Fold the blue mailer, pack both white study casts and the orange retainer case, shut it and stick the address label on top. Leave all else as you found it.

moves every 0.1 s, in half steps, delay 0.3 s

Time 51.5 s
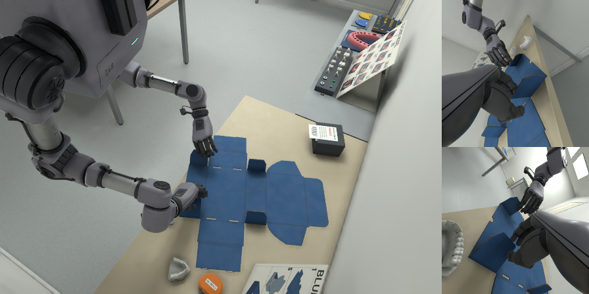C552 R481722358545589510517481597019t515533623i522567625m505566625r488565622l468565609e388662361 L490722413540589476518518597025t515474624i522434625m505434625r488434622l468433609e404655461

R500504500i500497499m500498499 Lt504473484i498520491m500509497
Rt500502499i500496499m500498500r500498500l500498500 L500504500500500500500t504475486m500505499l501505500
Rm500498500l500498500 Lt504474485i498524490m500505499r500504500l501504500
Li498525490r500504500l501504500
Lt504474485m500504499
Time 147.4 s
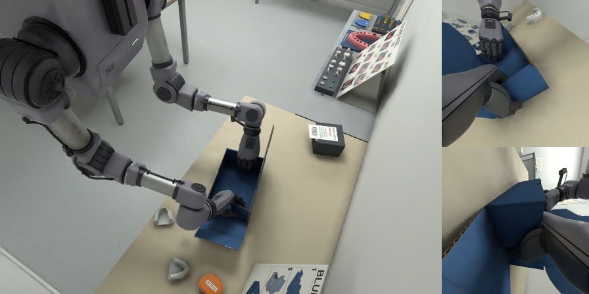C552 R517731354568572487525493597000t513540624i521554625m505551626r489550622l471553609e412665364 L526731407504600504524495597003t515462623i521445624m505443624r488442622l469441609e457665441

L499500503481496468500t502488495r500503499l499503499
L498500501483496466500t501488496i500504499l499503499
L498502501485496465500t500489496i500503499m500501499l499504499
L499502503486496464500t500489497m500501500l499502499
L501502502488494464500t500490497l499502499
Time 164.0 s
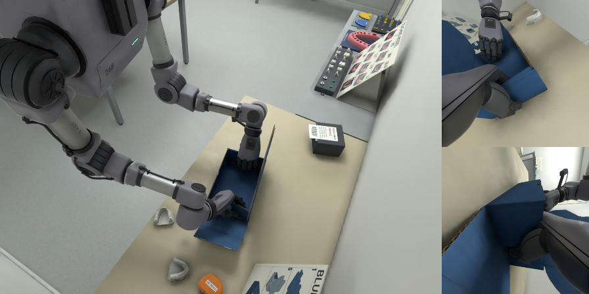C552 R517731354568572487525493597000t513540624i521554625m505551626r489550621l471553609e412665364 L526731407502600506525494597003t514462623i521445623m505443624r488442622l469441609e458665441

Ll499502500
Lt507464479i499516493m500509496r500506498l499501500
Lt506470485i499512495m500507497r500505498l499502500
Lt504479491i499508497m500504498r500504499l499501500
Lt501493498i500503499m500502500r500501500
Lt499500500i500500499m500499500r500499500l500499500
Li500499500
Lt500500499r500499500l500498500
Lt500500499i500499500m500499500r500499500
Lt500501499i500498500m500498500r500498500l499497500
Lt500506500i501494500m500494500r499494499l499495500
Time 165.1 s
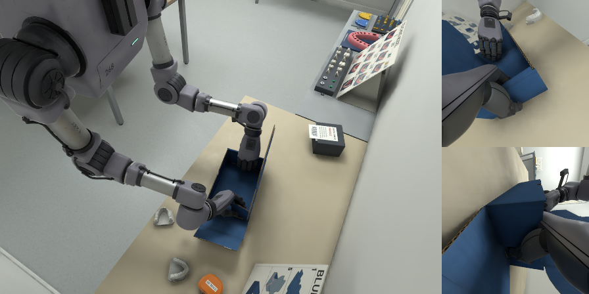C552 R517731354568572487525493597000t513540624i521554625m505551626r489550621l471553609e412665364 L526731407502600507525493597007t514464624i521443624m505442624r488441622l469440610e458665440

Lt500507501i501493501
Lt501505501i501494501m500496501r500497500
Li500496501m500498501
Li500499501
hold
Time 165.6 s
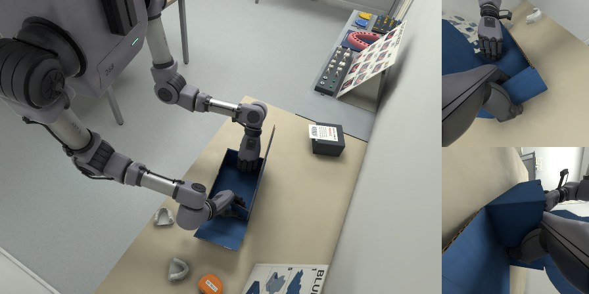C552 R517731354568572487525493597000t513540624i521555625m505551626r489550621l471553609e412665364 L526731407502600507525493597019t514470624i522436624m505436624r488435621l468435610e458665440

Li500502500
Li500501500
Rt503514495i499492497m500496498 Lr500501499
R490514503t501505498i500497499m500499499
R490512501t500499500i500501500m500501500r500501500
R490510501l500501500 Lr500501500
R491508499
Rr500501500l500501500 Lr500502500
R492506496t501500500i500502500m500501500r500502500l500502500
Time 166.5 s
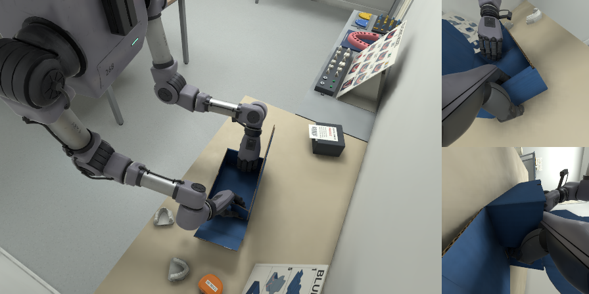C552 R517731354568572487525493597001t512538624i521555625m505552626r489550621l471553609e411665364 L526731407502600507525493597021t515471624i522435625m505434625r488434621l468434610e458665440

R492504496t501496500i501506500m500506500r500505500l499506500
R492500494501500497500t501498500i500502500m500505499r500503500l499503500
R493478492508504504500t501495500i500503500m500506500r499506500l499505500 Lm500501500
R494456489514508510500t502497500m500503500r500505500
R495440491519508515500t502494500i500504500m500505500r499508500l499506500
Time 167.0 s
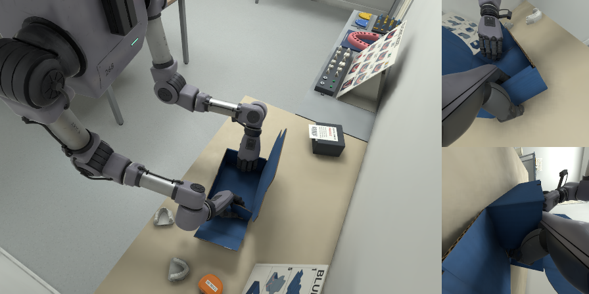C552 R516731354568573488525493597007t513535624i522559625m505556626r489554621l470557609e411665364 L526731407502600507525493597021t515471624i522435625m505434625r488435622l468434610e458665440

R492440494521504520500t501498500i500502500m500502499r500504500l499503500
R490442495522500522500t500496501i500504500m500505500r500505500l499505500
R490446495522496522500t500498500i500502500m500502500r500502500l500502500
R491450497521494520500t500495500i501505500m500505500r500505500l499505500
R492456496519494519500t500493500i501507500m500507500r499507500l499506500
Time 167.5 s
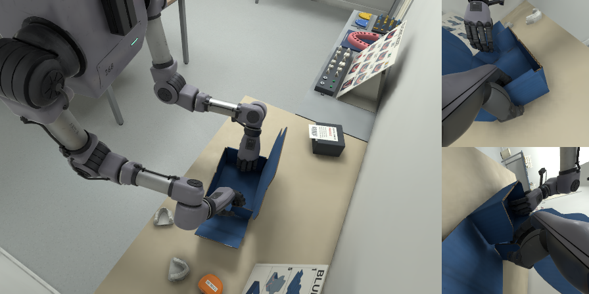C552 R514721352559581494531485594017t515530624i522562625m505562625r488562621l469563609e409665363 L526731407502600507525493597021t515471624i522435625m505435625r488436622l468434610e458665440

R495470497513496515500t500495500m500506500
R498486501
R501496502503500503500i500501500 Lt500499501
R500500500 Lr500500499
Lt500499500r500499500
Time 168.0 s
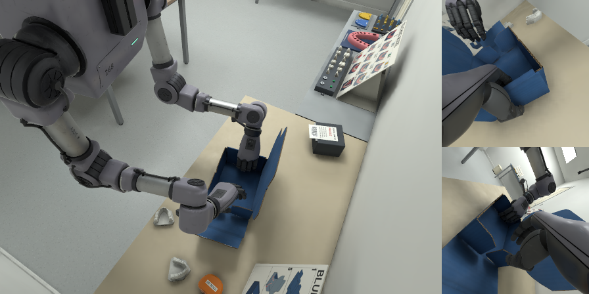C552 R511709352543590510531475592032t515523624i523570625m505570625r487570622l467570609e412666356 L526731407502600507525493597021t515472624i522435625m505435625r488436622l468434610e458665440

hold
hold
L506500500491504499500i500501500m500501500r500501500
L513498502482508497500m500500501l500501500
R501500502 L518496505480508496500t500493498i500503499m500501499r500505500l501505500
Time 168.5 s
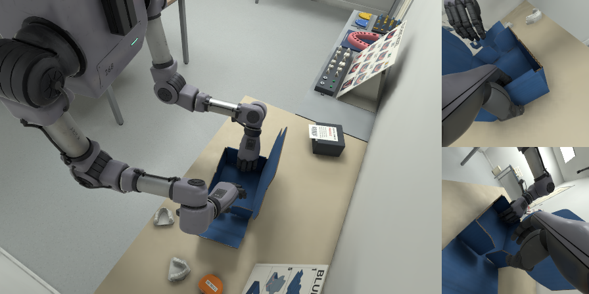C552 R511708352543590510531475591033t515523624i523571625m505570625r487571622l467571609e413666356 L526731407502600507525493597021t515471625i522435625m505435625r488435621l468434610e458665440

L516498503480508496500t501486496i500506498m500504498r501506500
L511500501487506500500t502475491i499512496m500507497r500503499
L506500500495504504500t504466484i499517493m500509496r500506498
L504500499497500505500t504469483i499518492m500508497r501507497l500502499
L503500501499500504500t504470483i498520491m500509496l500506499
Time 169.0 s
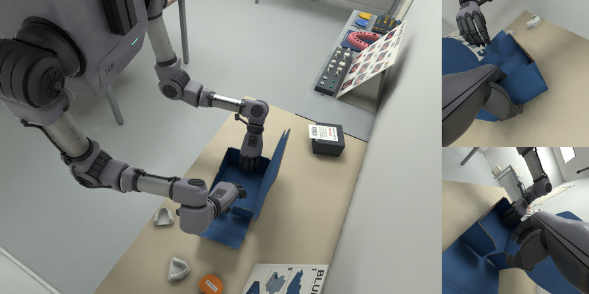C552 R511708352543590510531475591033t515523624i523571625m505570625r487571622l467571609e413666356 L529731407504600492531506595011t516465623i522439624m505437624r488438622l469438610e461665446

L503500503499500504500i498521491l500505499
L504500501502500506500t504470483i498522490m500510496l500503499
L504502501502500506500l499503499
L504500501501500504500m500509497r500504499l499502500
Ll499501500
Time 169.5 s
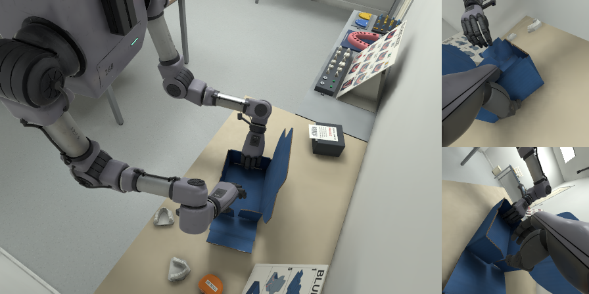C552 R511709352543590510531475591033t515523624i523571625m505570625r487571622l467571609e413666356 L530731407500600491531508595003t516458621i522440624m505441623r488441620l470442609e465664447

Ll499501500
Lm500509496l499502500
Lr500505499l499502500
Ll499502500
Li498522490l499503499
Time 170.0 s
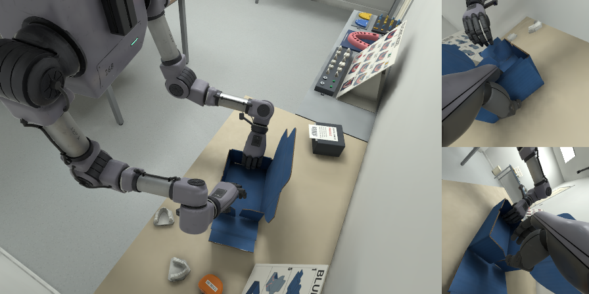C552 R511709352543590510531475591033t515523624i523571625m505570625r487571622l467571609e413666356 L530731407498600492531508595003t516459621i522441624m505441624r488442621l470442609e467664447

L502500499r500506498l499503499
Ll498502499
Ll498501500
Ll498500500
Ll498500500
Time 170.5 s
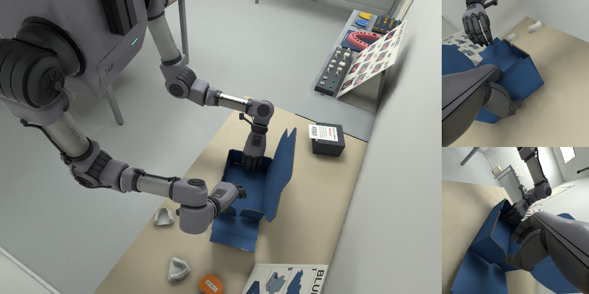C552 R511709352543590510531475591033t515523624i523571625m505570625r487571622l467571609e413666356 L531731407498600492531508595003t516459621i522441624m505442624r488443621l470443609e467664447

Ll498501500
L498500501
L492500501501502502500
L486500502501504502500
L483500506500506500500
L481500506500506500500
L479500507500506500500
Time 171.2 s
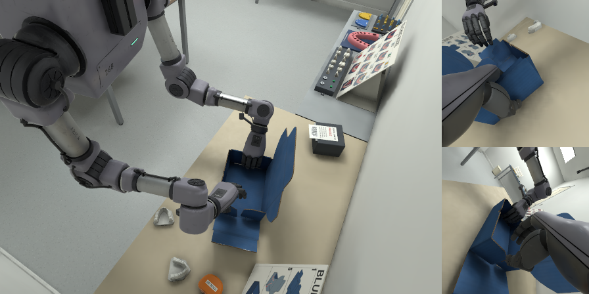C552 R511709352543590510531475591033t515523624i523571625m505570625r487571622l467571609e413666356 L530731407497600492532508594003t516459621i522441624m505442624r488443621l470443609e467664447

L478500505500506500500
L478500505500506500500
L483500506500506500500
L485500505
L489500504t503470483i498523489m500509495
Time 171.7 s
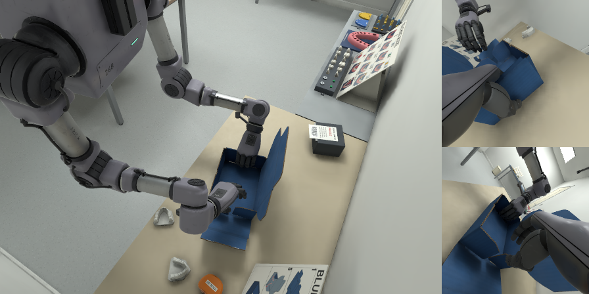C552 R511709352543590510531475591033t515523624i523571625m505570625r487571622l467571609e413666356 L525731409497600492537508593003t516459621i522441624m505442624r488443621l470443609e463665447

L494500500501502502500
hold
hold
hold
R503500522509496510500t500501500i500499500m500499500r500499500
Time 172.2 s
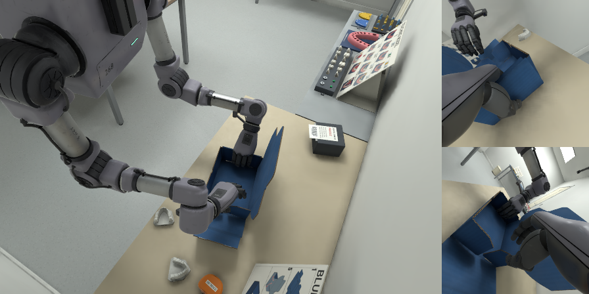C552 R511709352543590510531475591033t515523624i523571625m505570625r487571622l467571609e413666356 L522731410496600492539509592003t516459621i522441624m505442623r488444621l470443609e460665448

R508498544521490520500t500502500i500498500m500498500l500499500
R514496556527486525500t500504500m500499500r500498500
R513498555528486527500t501510498i500495499m500497499r500498500l500498500
R510508556528486527500t500501500i500499500m500499500
R509524554525486526500t500505499i500496499m500497499
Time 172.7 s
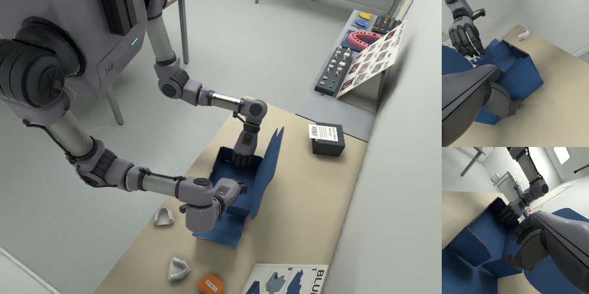C552 R512708358534592520530469590030t515524624i522569625m505569625r487570622l467571609e416666357 L522731410496600492539508592003t516459622i522441624m505442623r488443621l470443609e460665448

R508554537512492517500t500496501i500501500m500500501
R504580518499496511500t500497501
R500588506491498505500i500502501
R500580500489500504500 L500500500498500501500t502471484i498522489r500504499
R503560501490500501500 L500498500496496501500t502472486i498521490
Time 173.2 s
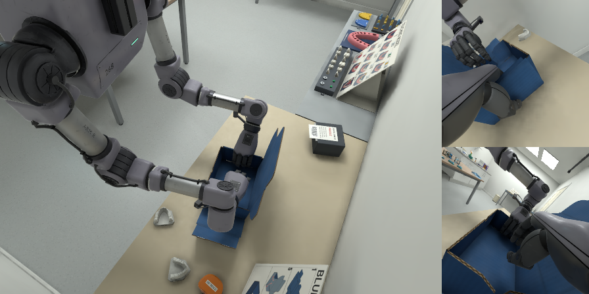C552 R513716371513591539528459587023t515529624i522566625m505567625r487568621l467569609e429665357 L522731409496600492539508592003t516459622i522441624m505442623r488443621l470443609e460665448

R500540500492500501500 L501498502496494501500t501476488i499518492m500508496r500503499
R498524501494500500500 L498498501496492501500t500482493i499514495m500506497
R496520506t497495501 L498496501494492502500t500489496i499509497m500503498r500502499
Rt497491502 L500494500494490502500t500496498i500503499m500501499r500501500
Rt496490503 L502494499494492500500t501498499i500499500m500499500r500499500
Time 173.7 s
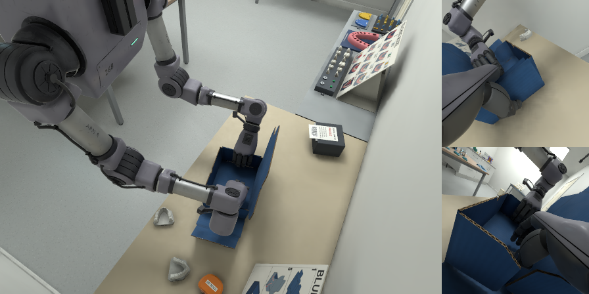C552 R514731370510594531529467590021t517532623i522568626m505568626r487568621l467569609e435663356 L522731409496599490537510592003t515460622i521442624m505442623r488443621l470443609e460665449

Rt496488503 L512496498492492501500t501498499i500498500l500499500
Rt496487503 L522498495490494503500t501497499i500497500m500498500r500499500
Rt496485503 L531498492490494503500
Rt496484503 L529500493492496502500t499503501i500498501m500498502r500498500l500499500
Rt496483503 L517502494502496499500t499497500m500497502r500501500
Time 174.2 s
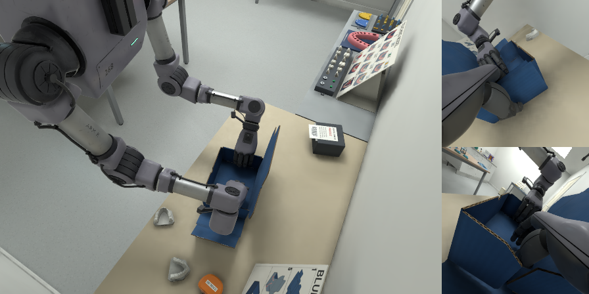C552 R513731370510595530529468590020t516533622i522568626m505568626r487568621l467569609e435663357 L523731409496599485530516594008t516465623i521441624m505442623r488442622l470442609e459666452

Rt496482503 L508502498511498496500t501484495i499506498m500501500r500501500
Rt495481503 L499502498517500494500t504468486i499515494m500506497l500501500
Rt495480503 L497500499519500494500t505460477i498520491m500510495r501506497l500502500
Rt495480503 L496500495520500496500m500508497r501507497l500503499
Rt494479503 L496500495520500496500t506463479i499518492m500508497l500503499
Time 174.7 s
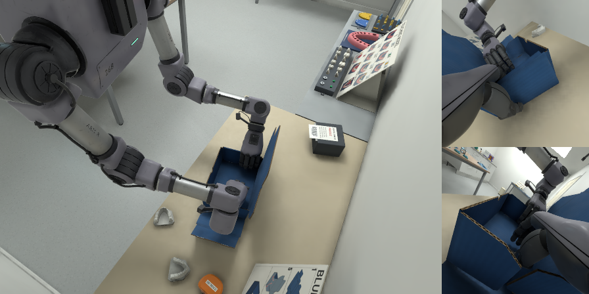C552 R514731370510595530529468590022t516531623i522568626m505568626r487568621l467569609e435663357 L528731407496599486527515595008t516464623i521442624m505440624r488441622l469440609e464665450

Rt494479503 L498500494519500494500
Rt493478502 L497502497517498494500t506463478l499501500
Rt493477502 L497502497511498496500l499500500
R494520502502500499500t493476501 Ll499500500
L497502499502500499500
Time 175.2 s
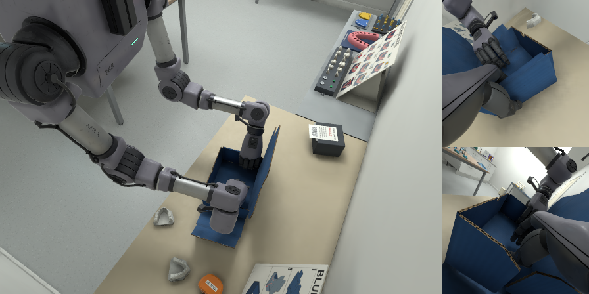C552 R514730371510595530529468590023t516530624i522568626m505568626r487568621l467569609e435663357 L528731407501600502528498596003t515462623i521444623m505443623r488443621l470442609e461665443

Rt493475501
hold
Rt493475501
L498502501499500498500t506465480i499515494m500506498r500505498
Rt492475501 L498502501491500490500t505471486i499511496m500504499r500504499
Rt492475500 L499500503480502483500t504478490i499508497m500502499r500503499l500499500
L499500503474502477500t503482493i500506498m500501500
Rt492474500 L501500502472502473500t502485495i500504499m500501500l500499501
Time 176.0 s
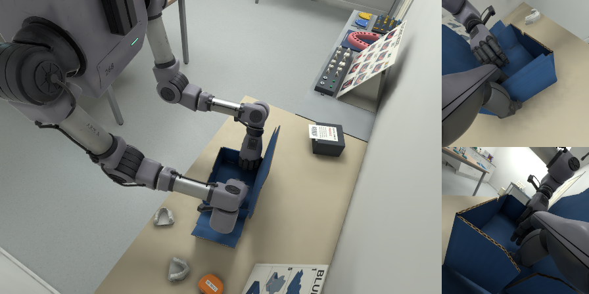C552 R514730371510595531529468590024t516529624i522568626m505568626r487568621l467569609e435663357 L528731407502600506528494596003t515462623i521444623m505443623r488443621l470441609e460665441

Rt493475501 L500500500476500470500t502488496i500504499r500503499l500499500
L500500500479498469500t501489496i500503499m500501499
L500500500483498468500t501490496l500501500
L498500501485496467500t501491497i500503499m500501499l500501500
Rt495475502 L498500501485496465500t500492497i500502499
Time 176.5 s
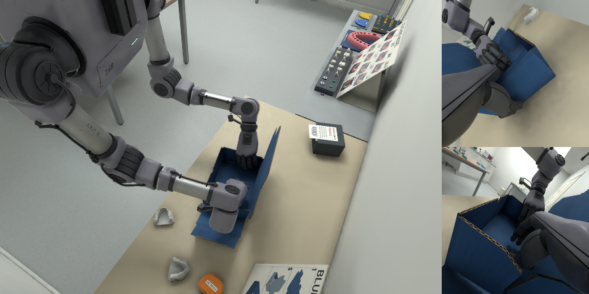C552 R514730371510595531529468590025t514527623i522568626m505568626r487568621l467569609e435663357 L528731407522597486529507595005t516462623i521442624m505441624r488441622l469439609e452666450

L498502501485496465500m500501500
Rt496475502 L499508503486496464500i500501500
L495516504488496468500
L494520506491498478500r500503499l500501500
L490522507
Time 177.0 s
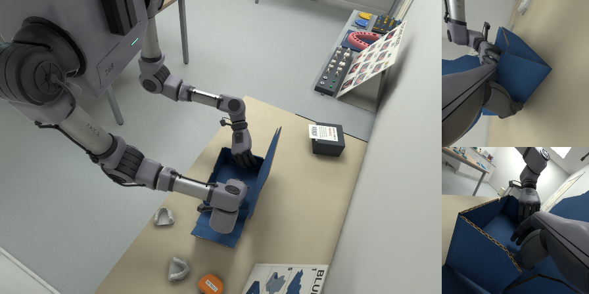C552 R514730371510595531529468590025t514528623i522568626m505568626r487568621l467569609e435663357 L530730406549583475530512595006t517464624i521443624m505441624r488441622l469439609e441666456

hold
Rt494475501 Li500502499
hold
hold
L489520506t501480493i499507498m500504499r500505498l500503499
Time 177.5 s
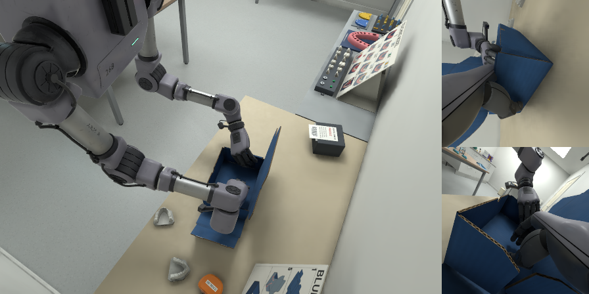C552 R514730371510595531529468590025t516528624i522568626m505568626r487568621l467569609e435663357 L531729406558577473528512595006t516463623i521443624m505441624r488440623l469437610e438666457

Lt503467484i499515494m500508497r501507497l500504499
L489518506t505461477i499519491m500510495r501508497
Rt493475501 Lt505461477l500503499
Lt505460476i498519491m500511495
L489520506
L489522506l500502500
L489524506l500502500
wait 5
L489526506500504485500
Rt493474501 L489528504503504484500
L489528504506504486500
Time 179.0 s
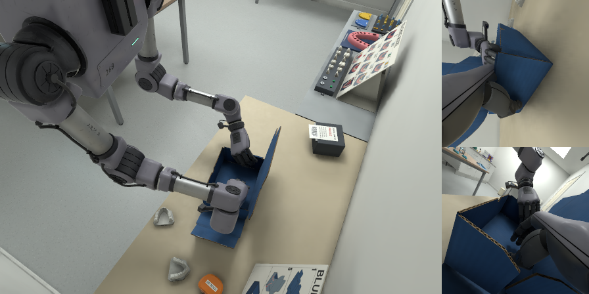C552 R514730371510595531529468590025t515528623i522568626m505568626r487568621l467569609e435663357 L531729406558577474527512595003t515461623i521444624m505442624r488440622l469437609e437666457

L489530504506504486500
L489532504506504486500
Rt493475501 L489532504506502486500l500502500
L489532504505502488500
hold
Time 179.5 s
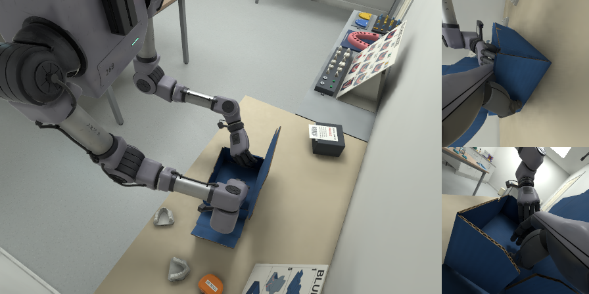C552 R514730371510595531529468590025t515527624i522568626m505568626r487568621l467569609e435663357 L531729406560577479528505596003t515461623i521443624m505442624r488441622l469438609e436666454

Ll500502500
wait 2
L492534502496506493500t505467482i499516492m500508496r500506498l500503499
L494536502492508494500t503474488i499512495m500506498r500505498
Lt503479491i499509497m500504499r500504499l500501500
Lt502482493i499507498m500503499r500503499
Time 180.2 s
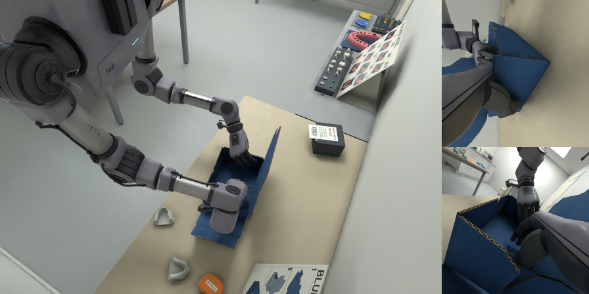C552 R514730371510595531529468590025t515527624i522568626m505568626r487568621l467569609e435663358 L531729406562576481528501596003t515461623i521443624m505442624r488441622l469440609e435666452

Lt502484494i500506498
Rt494475501 Lt502486495i500505498m500502499
Lt501487496i500504499
Lt501488496
hold
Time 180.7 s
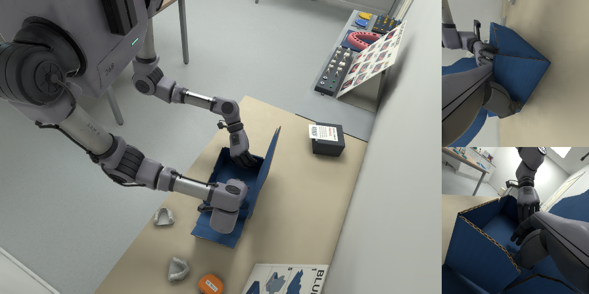C552 R514730371510595531529468590025t515527623i522568626m505568626r487568621l467569609e435663357 L531730406561577480529503596004t515462623i521444624m505442624r488442622l469441609e436666452

Lt502489497i500503499m500501500r500502499
hold
hold
Rt495475502 L495536504
L495538504t501490497
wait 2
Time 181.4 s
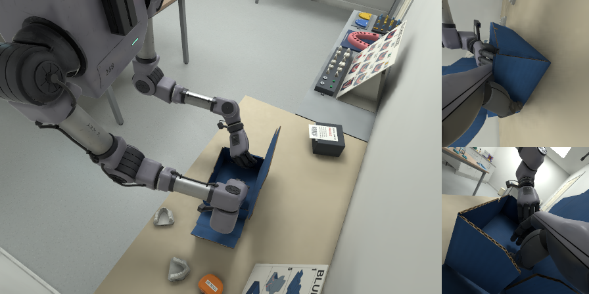C552 R514730371510595531529468590025t515528623i522568626m505568626r487568621l467569609e435663357 L531730406560577480529503596005t515463624i521443624m505442624r488442622l469441609e436666452

hold
hold
hold
Rt494474500
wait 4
Rt495475501 L497536503t503479492i499508497m500504499r500503499l500502500
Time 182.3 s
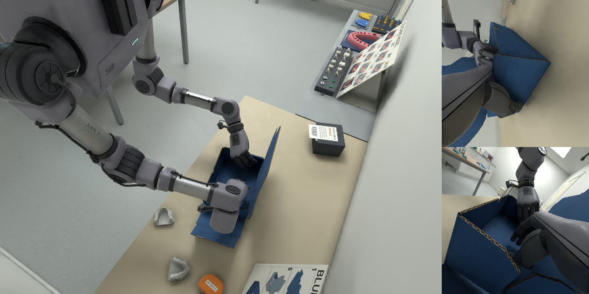C552 R514730371510595531529468590025t515528624i522568626m505568626r487568621l467569609e435663358 L531730406560577480528503596005t514463624i521443624m505442625r488442622l469441609e436666452

Lt505466482i499516493m500508496r500505498
L499536503t507459476i498520491m500510495r500506498l500503499
Ll500504499
L499536503493508490500i498520490m500510495
Ll500503499
Rt496476502 Lt507460475
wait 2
L496536501498508488500t507460476l500502500
L494534502504508486500
Rt496476502 L492534502506508486500
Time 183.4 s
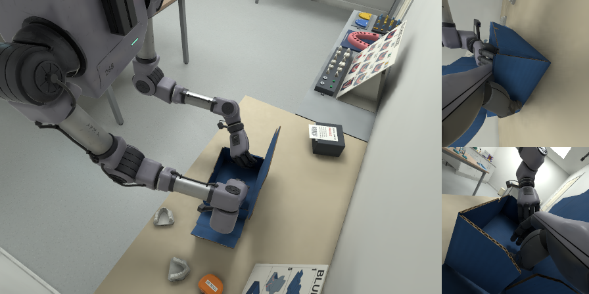C552 R514730371510595531529468590026t515527623i522568626m505568626r487568621l467569609e435663357 L531730406560578480528503596003t514462623i521444624m505443624r488442622l469441609e436666452

L492534502506508486500
L492534502508506485500l500502499
L492532502508506487500
hold
Rt495476502
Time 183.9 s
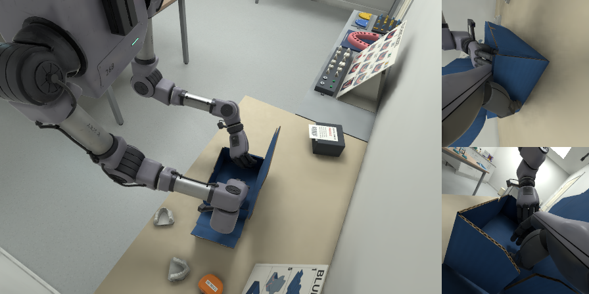C552 R514730371510595531529468590026t516527623i522568626m505568626r487568621l467569609e435663357 L531730406562577484529496595003t514461623i521444624m505443624r488443621l470443609e435666449

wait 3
L490538503t507463478i498519491m500509496l499499501
L490542503t505468483i499516493m500507497
Rt494477501 L489544504t505472487i499513495m500506498r500503499
Lt504474489i499512496m500505499r500502499l500501500
Lt504476490i499511496
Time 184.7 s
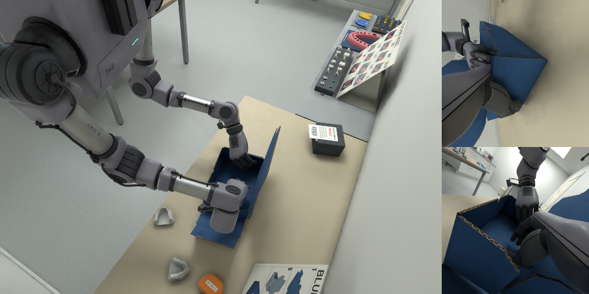C552 R514730371510595531529468590025t516527624i522568626m505568626r487568621l467569609e435663357 L531730406564576487530491595003t514461623i521443624m505443624r488444621l470444608e434665447

Lt504478491i499510497m500504499
Lt504479491r500501500
Lt504479492i499509497
L491540505t504480492
Lm500503499
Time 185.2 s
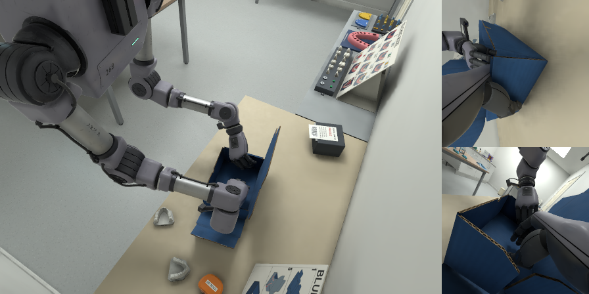C552 R514730371510595531529468590025t516528624i522568626m505568626r487568621l467569609e435663357 L531731406564576488529490595004t513462624i521443624m505443624r488444621l470444609e434665446

Rt493476501 Lt504480493i499508497
Lt504481493
R492514501502500499500 Lt504482494i499507497
R491480499510504497500 L491534505491508492500t504484494m500502499
R492440496517508494500t494476501 L494528506487508494500t503485495i500505498
R492410496517506494500 L496522506484508495500t503486495
R490402495511502496500t502504500 L497514503482506497500t503487496m500501500
R473422475498500501500t505517500 L496510501482504497500t503488496i500505499
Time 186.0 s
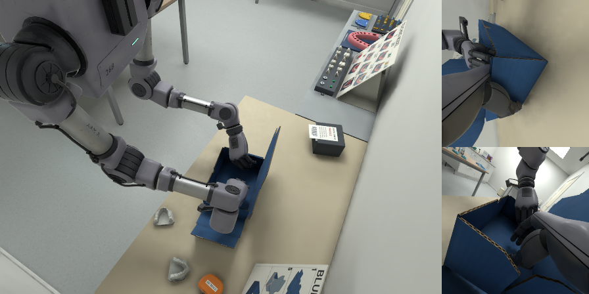C552 R514729371511594532530466589034t512518625i522568626m505568626r487568621l467569609e434664357 L531731406563576488529491595004t513463624i521443624m505443624r488444621l470444609e434665446

R452452450483496507500t505494499r500499500l500499500 L498506501484504497500i500505499
R442492439472494511500t504492499i500499500 L497506499489504497500
R447524439468496512500t502492499i500498500m500498500r500498500l500498500 L498506501t501489496
R464560461470498510500t501504500r500498500
R482582485473498509500t501509500i500498500m500497500r500498500l500498500
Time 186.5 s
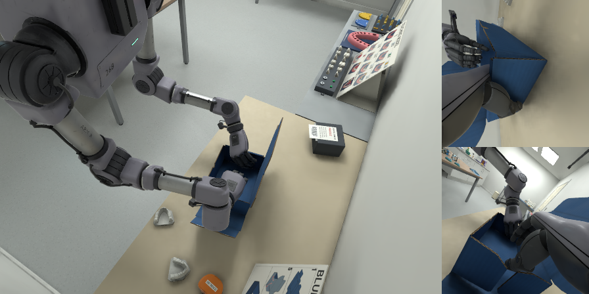C552 R509709366512593534532464588038t513515625i522568626m505568626r487568621l467569609e425666357 L531730406562576479531502595005t515463624i521442625m505443625r488444621l470444609e436666453

R496578501483498506500t500511500
R501560502490500503500t500512500i500499500
R500536500t500512500 Lt501488497i500503499
R501518502498500501500t500512500 L496508501497502497500i500502499
Rt500507500 Li500501499
